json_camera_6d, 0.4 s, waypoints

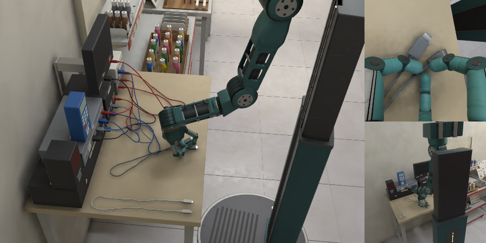R 18 105 1654, 44 61 66, 54 41 -74, 14, tips 0 -14 134, 15 8 136, -14 8 136. Base. Camera 1220, 1 -72 -69
{"arm": {"position": [0.018, 0.105, 1.654], "rotation": [0.723, -0.675, 0.148, 0.535, 0.410, -0.738], "gripper": 0.014, "thumb": [0.000, -0.014, 0.134], "index": [0.015, 0.008, 0.136], "middle": [-0.014, 0.008, 0.136]}, "base": [0.000, 0.000, 0.000]}

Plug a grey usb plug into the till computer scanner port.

{"arm": {"position": [0.020, 0.112, 1.662], "rotation": [0.724, -0.674, 0.145, 0.528, 0.407, -0.745], "gripper": 0.007, "thumb": [0.000, -0.011, 0.137], "index": [0.011, 0.006, 0.136], "middle": [-0.010, 0.007, 0.136]}, "base": [0.000, 0.000, 0.000]}
